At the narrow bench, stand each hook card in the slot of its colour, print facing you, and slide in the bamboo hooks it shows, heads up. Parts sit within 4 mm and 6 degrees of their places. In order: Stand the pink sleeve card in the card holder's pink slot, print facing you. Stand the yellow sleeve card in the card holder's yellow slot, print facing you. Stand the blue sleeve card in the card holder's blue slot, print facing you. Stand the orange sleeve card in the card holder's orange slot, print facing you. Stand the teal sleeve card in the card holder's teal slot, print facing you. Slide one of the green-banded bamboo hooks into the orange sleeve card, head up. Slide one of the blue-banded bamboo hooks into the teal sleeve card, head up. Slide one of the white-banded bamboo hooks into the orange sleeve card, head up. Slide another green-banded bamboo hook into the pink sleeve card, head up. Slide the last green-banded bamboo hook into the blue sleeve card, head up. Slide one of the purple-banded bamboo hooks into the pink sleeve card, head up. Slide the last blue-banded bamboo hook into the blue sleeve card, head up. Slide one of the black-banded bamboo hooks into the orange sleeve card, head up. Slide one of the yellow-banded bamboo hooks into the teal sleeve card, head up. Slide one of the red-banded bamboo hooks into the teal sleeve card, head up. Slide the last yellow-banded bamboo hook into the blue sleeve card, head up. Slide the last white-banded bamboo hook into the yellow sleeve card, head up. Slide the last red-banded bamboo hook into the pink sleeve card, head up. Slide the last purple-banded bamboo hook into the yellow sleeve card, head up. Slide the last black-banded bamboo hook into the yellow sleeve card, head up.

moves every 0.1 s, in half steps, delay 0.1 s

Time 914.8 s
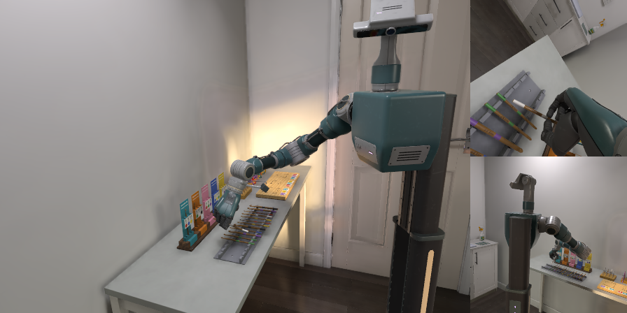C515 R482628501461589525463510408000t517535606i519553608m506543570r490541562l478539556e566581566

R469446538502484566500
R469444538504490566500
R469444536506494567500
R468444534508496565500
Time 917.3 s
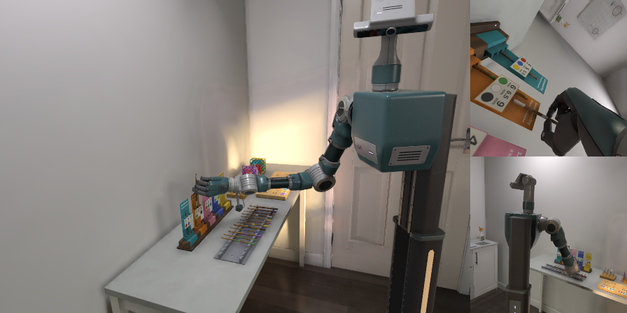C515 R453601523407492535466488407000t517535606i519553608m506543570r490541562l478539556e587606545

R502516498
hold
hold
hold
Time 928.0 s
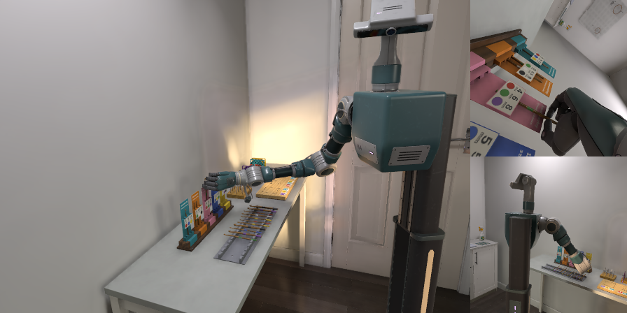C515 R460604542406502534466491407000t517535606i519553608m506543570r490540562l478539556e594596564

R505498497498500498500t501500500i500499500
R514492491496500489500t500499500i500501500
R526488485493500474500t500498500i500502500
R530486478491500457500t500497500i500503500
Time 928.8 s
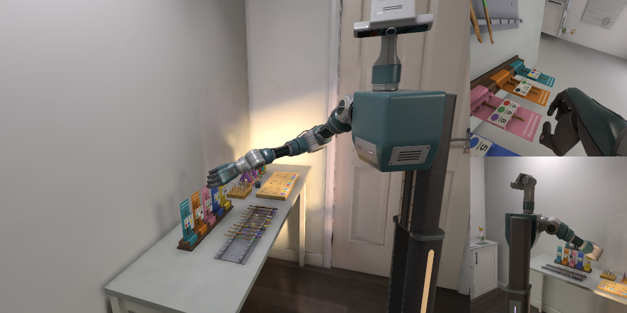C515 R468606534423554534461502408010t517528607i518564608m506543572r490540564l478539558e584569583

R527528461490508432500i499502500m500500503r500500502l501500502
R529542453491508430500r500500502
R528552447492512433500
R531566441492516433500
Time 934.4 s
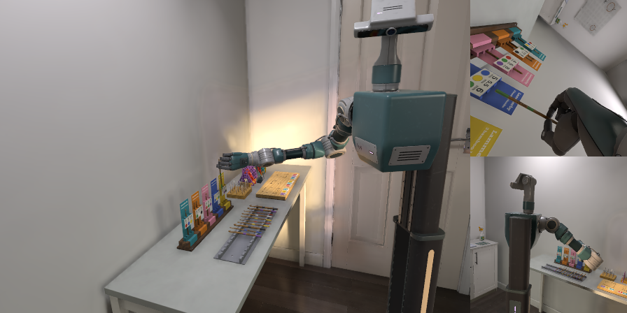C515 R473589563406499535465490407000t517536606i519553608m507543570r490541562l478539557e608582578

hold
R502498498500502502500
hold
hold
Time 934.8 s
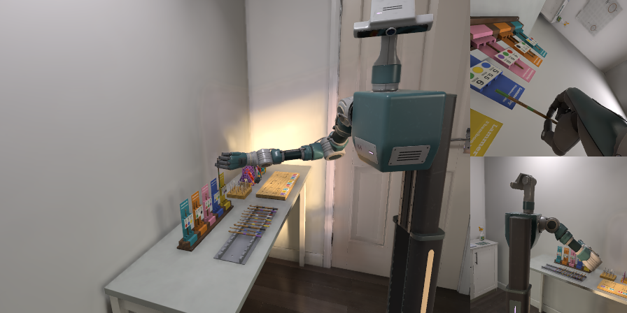C515 R473588563407498536464490407000t517536606i519553608m507543570r490541562l478539557e608583577

hold
hold
R494504501
R487508503500498502500
R482510506
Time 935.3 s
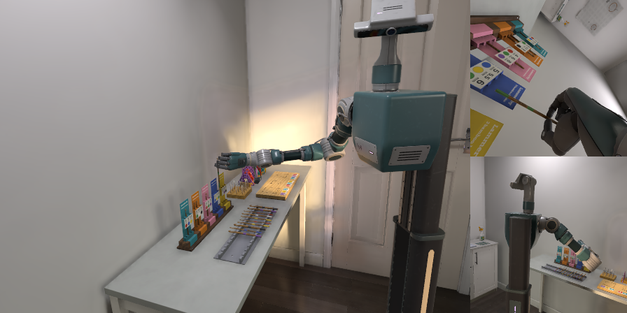C515 R471589564407498536465490407000t517536606i519553608m507543570r490541562l478539557e606583577

R487508505
R493512503
R500514498
R502520498
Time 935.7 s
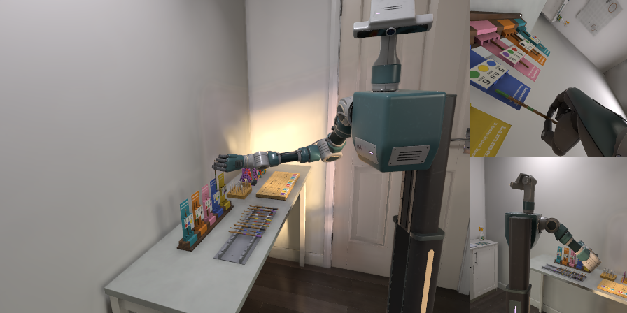C515 R469592565406497535465489407000t517536606i519553608m507543570r490541562l478539557e604584576

R503520497
R502514498
hold
hold
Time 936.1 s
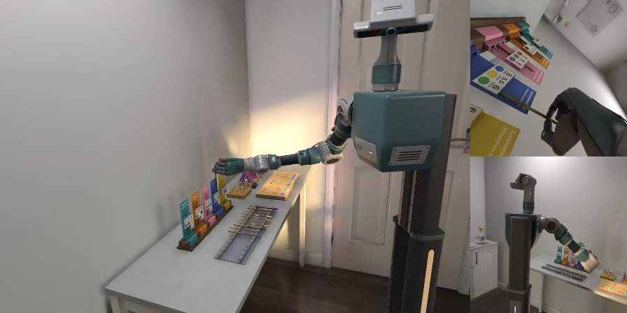C515 R469595565406497535465489407000t517536606i519553608m507543570r490541562l478539557e604586575

hold
hold
hold
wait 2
R502512498
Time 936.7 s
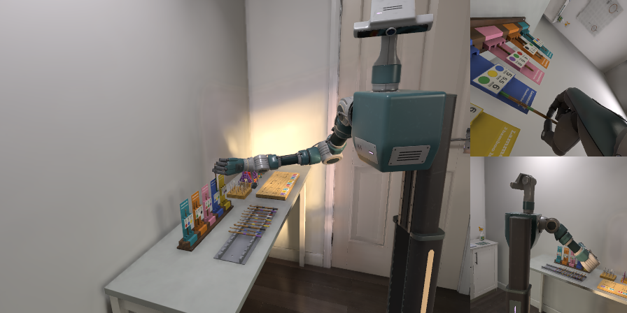C515 R469595565406497535465489407000t517536606i519553608m507543570r490541562l478539557e604586575

R502526498
R500536498
R500534498500500500500
R500528498
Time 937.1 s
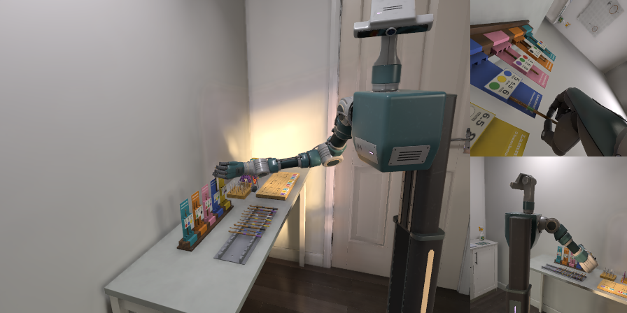C515 R469601565406497535465489407000t517536606i519553608m507543570r490541562l478539557e604589572

R503520497
hold
hold
R502498498
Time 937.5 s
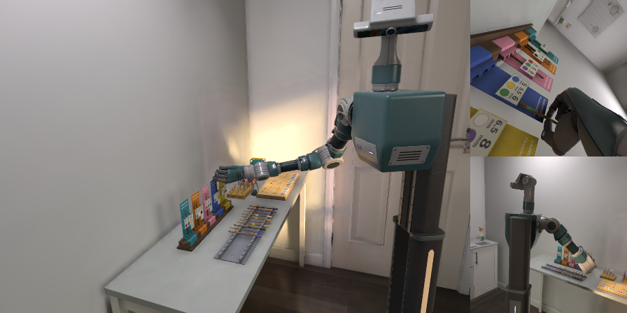C515 R469604565406497535465489407000t517536606i519553608m507543570r490541562l478539557e603590571

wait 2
Ri500499500
R507496495498500498500t500501500i500499500
R527492488499500487500t500499500i500501500
R548486476497502477500t500498500i500502500
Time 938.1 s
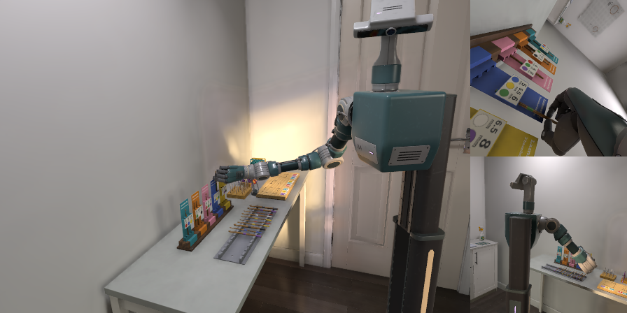C515 R472604563406503535465491407000t517535607i519554608m507543570r490541562l478539557e605588572

R564484459495504460500t500497500i500503499
R566488445490506444500t500494501i499508500m500500501r500500501l500500501
R559498435490506434500t500493501i499510500m500500502r500500502l500500502
R551512429488508432500t500496500i499508500
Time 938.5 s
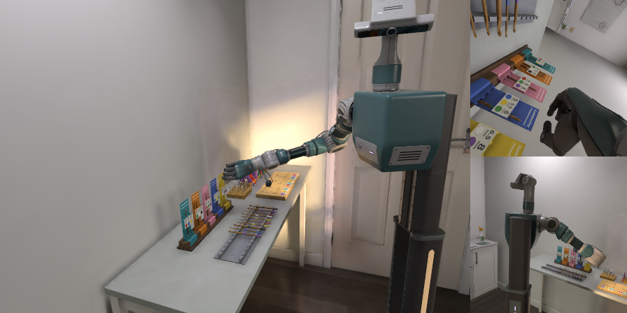C515 R485604553416539537460500409009t517529607i518563608m507543571r490541564l478539558e609567586

R542524431488510434500m500500503r500500502e430392540
R537534434488512436500l501500501e434454512
R532546431486512435500r500499501e441516491
R529556423484510435500r500499501e439560472
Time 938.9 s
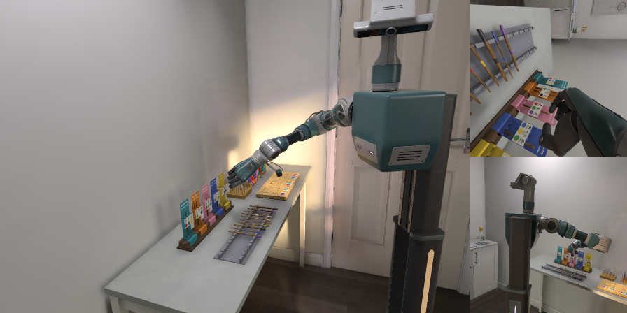C515 R492611541440571538455510411011t517528607i518565608m507543574r490541565l479539559e596557590

R523566415482510434500
R520576412480510434500
R513588413479510438500
R508594418480510442500
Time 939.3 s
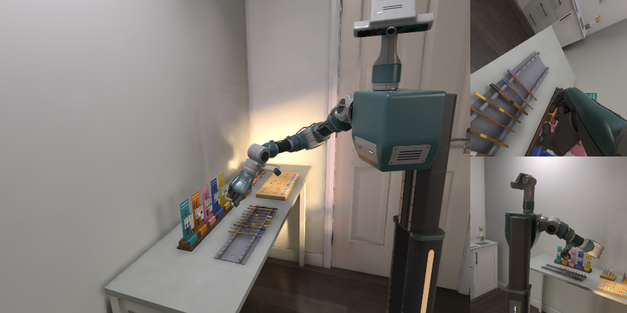C515 R498630522485595528456519412011t517528607i518565608m507543574r490540566l479539559e582574579

R503592431484508453500
R500582445487506464500
R502564464493504478500
R503544478496502489500
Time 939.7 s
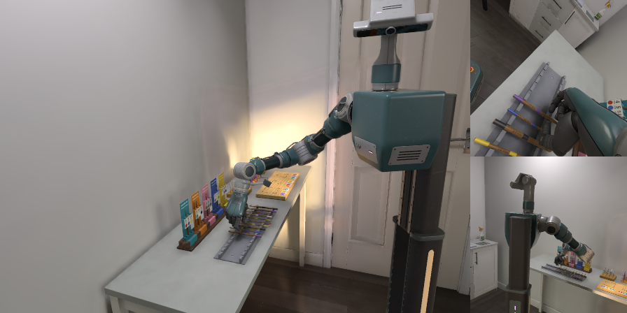C515 R498644512507597521458522412011t517528607i518565608m507543574r490540566l479539559e572585566

R502524492
R501508496500500500500
R500500500
hold
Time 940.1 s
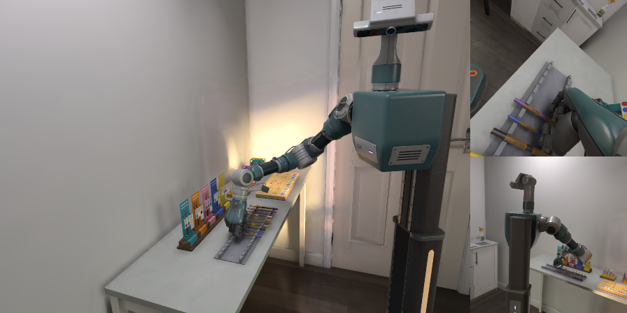C515 R498647511509597521458523412011t517528607i518565608m507543574r490540566l479539559e572587565

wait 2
R502498498
R502500498t500502500i500498500
R502508498t500505500i500495500
R502516498
R504516499i500495500
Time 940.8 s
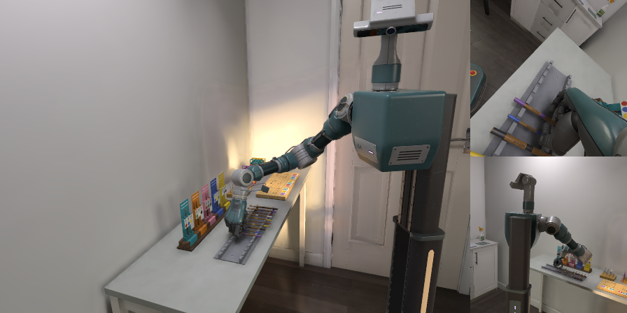C515 R498649511509597521458523412006t517531607i518562608m507543574r490540566l479539559e572587564

R502508498t500502500i500495500
Ri500495500
R500500498t500502500i500495500
Rt500503500i500495500
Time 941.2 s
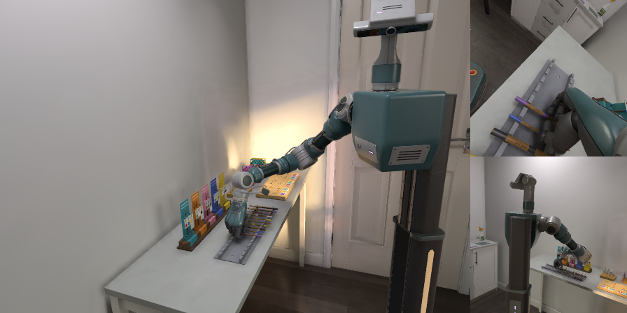C515 R499650511509597521458523412000t517535607i519556608m507543574r490540566l479539559e572587564

Ri501495500
Rt500499499i500499499r500500499
Rm500500499l500500499
Rm500500498r500500498
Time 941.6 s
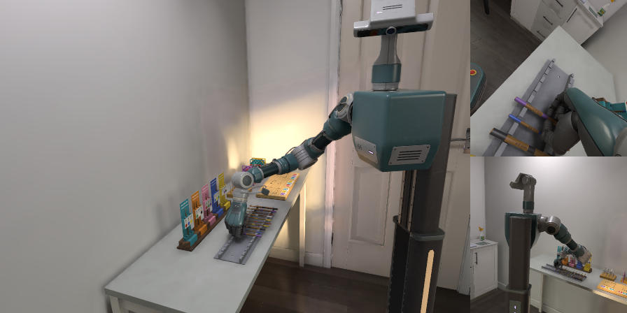C515 R498650511509597521458523412000t517534607i519554608m507543574r490540566l479539559e572587564

Rt500502499i500499499l500500499
R502498498l500500499
R502496498t501503499i501498499m500500499r500501499
R502494498m500500498r499501498l500500498
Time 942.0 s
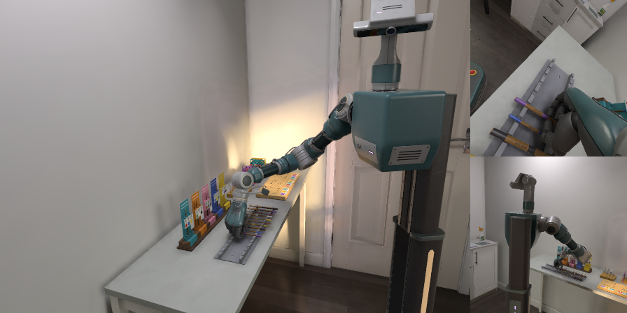C515 R499650511509597521458523412000t517535606i519554608m507543572r490540564l479539558e572587564

R502488498i500498499
R502478498m500500498l500501499
R500470498r500500499
R500462498
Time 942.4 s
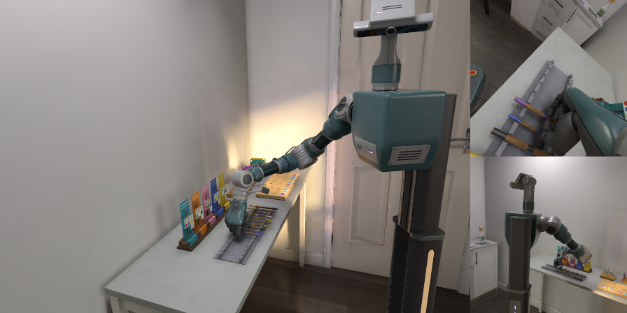C515 R499648511509597521458523412000t518535606i519554608m507543570r490541562l478540556e572586565

R497456503503498507500
R489448514506496520500
R477442530511492535500
R468436542513490552500
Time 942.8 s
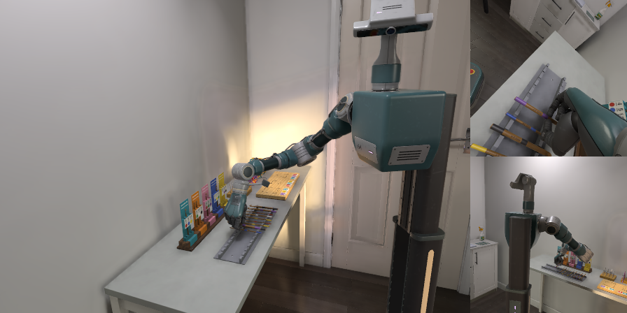C515 R496639513500597523458521412000t518535606i519554608m507543569r490541562l478540556e573582570

R462432551514488565500
R462430551517488571500
R462432551517488571500
R463434547517490571500
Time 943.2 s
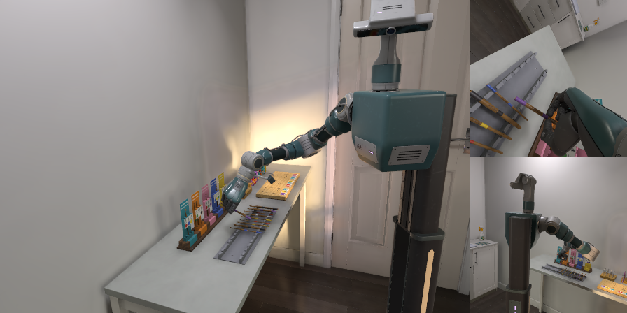C515 R487625524457585531457511410000t518535606i519554608m507543569r490541562l478540556e584575579

R463436545517490571500
R466438542517490571500
R466442542517492571500
R464444541515494573500
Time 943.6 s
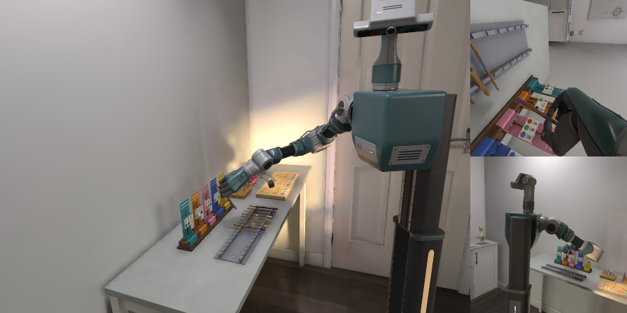C515 R477609534418545534461499408000t518535606i519554608m507543569r490541562l478540556e596577581

R465450539515496569500
R465458537515498563500
R468470532513500552500
R472482523508500537500
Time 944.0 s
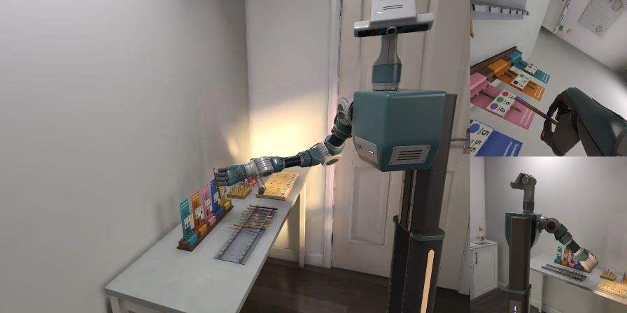C515 R469598542406503535465492407000t518535606i519554608m507543569r490541562l478540556e602593568

R479490514505500522500
hold
hold
hold
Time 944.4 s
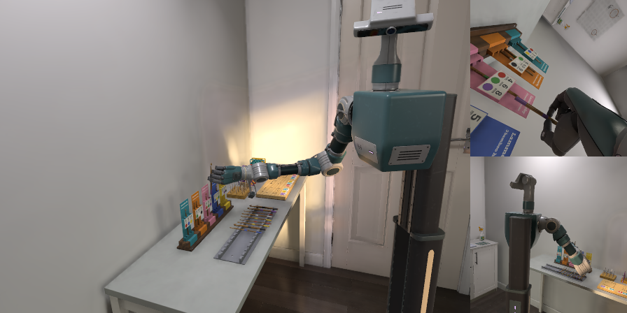C515 R466597544406493535466491406000t518535606i519554608m507543569r490541562l478540556e601596564

hold
hold
R493504503504500499500
R484506509507500497500
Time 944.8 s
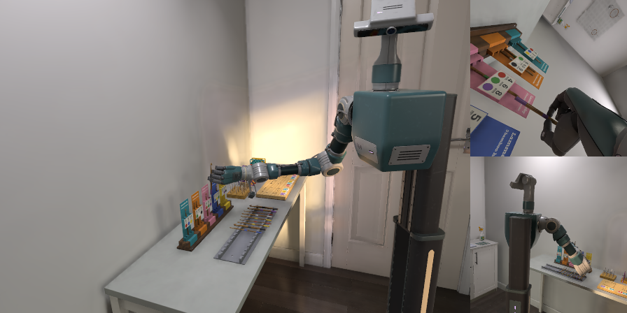C515 R465598545406493535466492406000t518535606i519554608m507543569r490541562l478540556e600596564

R479508510507500497500
R484510507505502497500
R494512501
R500514498502500500500
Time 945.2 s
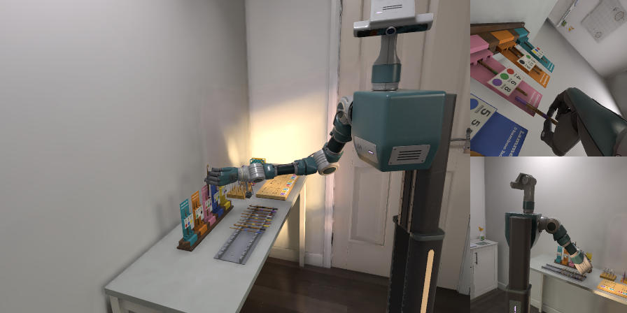C515 R462600546407494535465495406000t518535606i519554608m507543569r490541562l478540556e597595565

R503520497
R502522498
R502514498
hold
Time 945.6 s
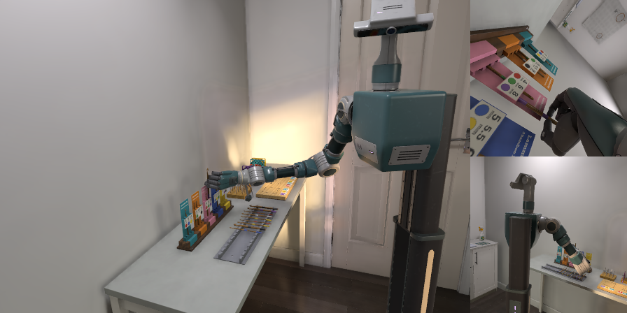C515 R462604546407493535465496406000t518535606i519554608m507543569r490541562l478540556e597597563

hold
hold
R503504497502500502500
R505510495
R505512495501500504500
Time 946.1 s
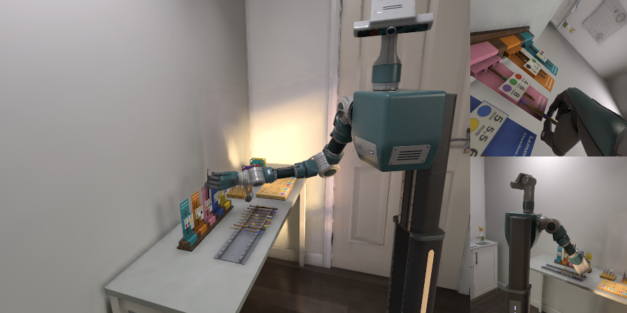C515 R462605546407492535465496406000t518535606i519554608m507543569r490541562l478540556e597598562

R504512499
R500522498500500500500
R500530498
R498526500499500496500
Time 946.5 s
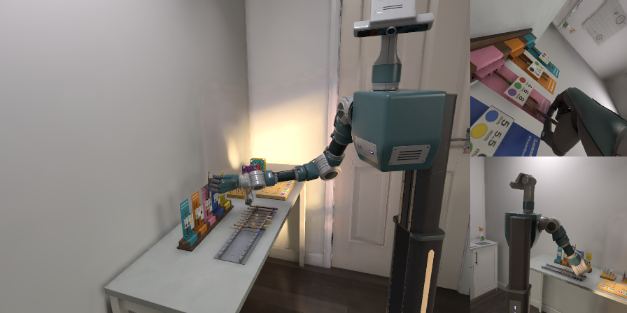C515 R462608546407492535465495406000t518535606i519554608m507543569r490541562l478540556e597600559

R500516500
R500508500
R503504497
hold
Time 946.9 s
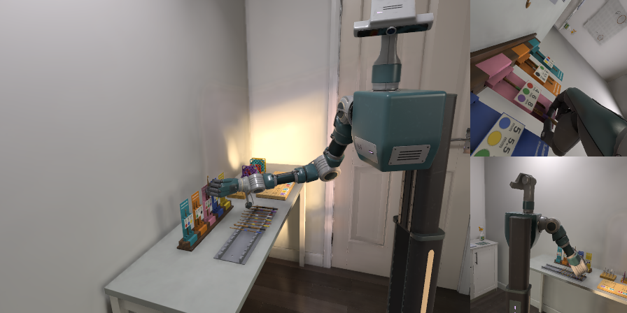C515 R462611546407493535465496406000t518535606i519554608m507543569r490541562l478540556e596600559

hold
hold
Rt500501500
R507500497500500498500t501500500i500499500
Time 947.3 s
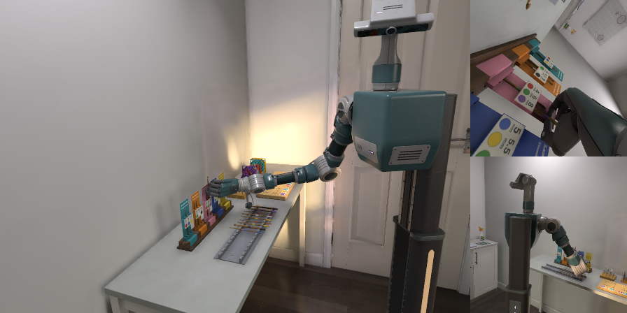C515 R462612546407493535465496406000t517535606i519554608m507543569r490541562l478540556e597600559

R521504490498502489500t500499500i500501500
R536510484495504478500t500498500i500502500
R546520479490506461500t500497500i500503500
R544526477485506446500t500494500i499508500m500500502r500500501l500500501
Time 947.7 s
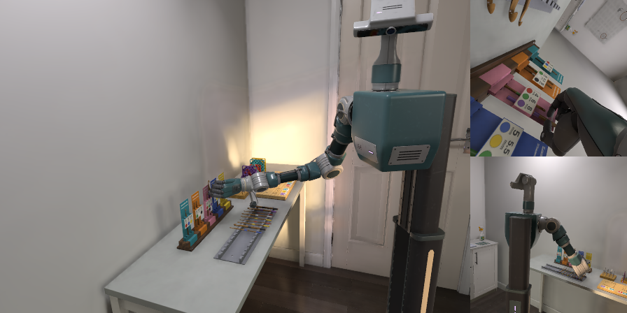C515 R468615543407508537463498407002t518533606i519556608m507543569r490541562l478540556e601596564

R538528476485508437500t500497500r500500502l500500502e475412587
R534532475486510435500t500499500m499500504r500499503l501499503e453410574
R533534472486510435500t500501500r500500502
R532532474488512434500i500501500r500500502
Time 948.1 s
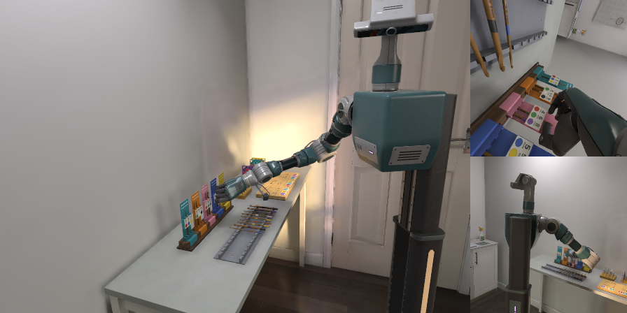C515 R475623538423550539458506409008t518530606i518563608m506543573r490540565l479539559e593579579

R530534474488514434500
R529536472490516434500m500500501
R528538467490516434500
R526538465490516434500
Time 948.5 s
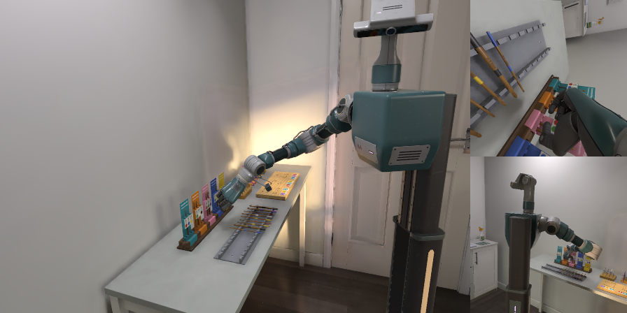C515 R482632533457580541455520413008t518530606i518564608m506543574r490540566l479539559e580574579

R525542462490518436500
R525544462489518438500
R524546464490518443500
R521542470492516453500
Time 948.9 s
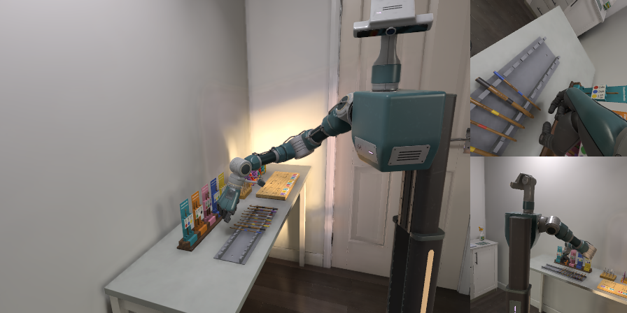C515 R489642525504593537457535417008t518530606i518564608m506543574r490540566l479539559e568579569

R517540477495510468500
R511532486498506483500
R506518493
hold
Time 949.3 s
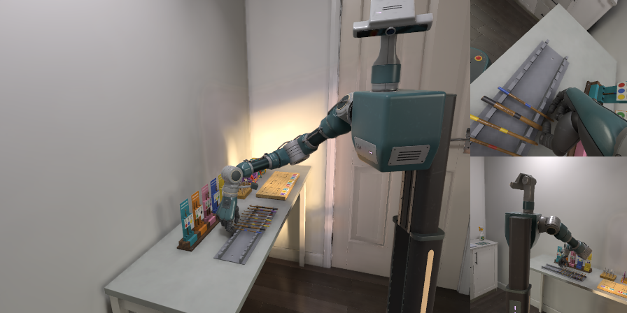C515 R491648523516593535458538418008t518530606i518564608m506543574r490540566l479539559e563582564

R502500498500500500500
hold
hold
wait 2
R502508498t500503500i500497500
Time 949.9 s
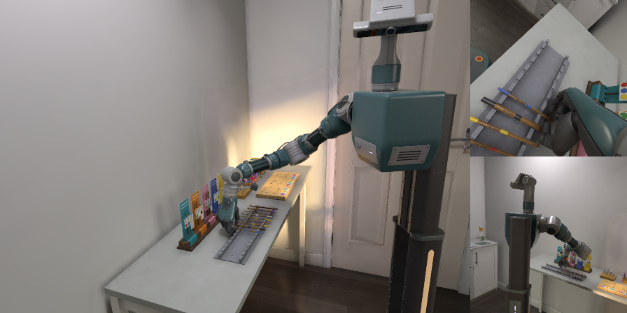C515 R491648523516593534458538418008t518530606i518564608m506543574r490540566l479539559e563582564

R502518500t500505500i500495500
R502518500
R502508498i501495500
Ri501495500
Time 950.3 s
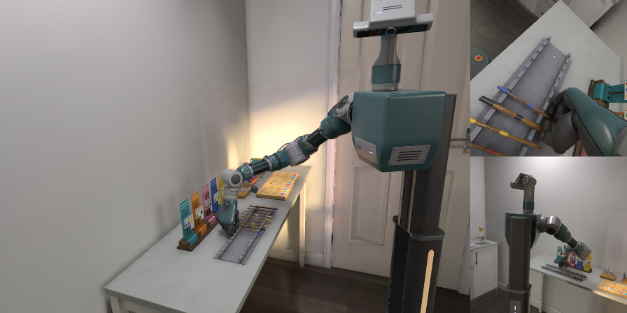C515 R491651523516592534458538418001t518535606i518559608m506543574r490540566l479539559e563583563

Rt500501500i501495500
Rt500502500i500495500
Rt500503500i500495499
Rt500503500i500499500
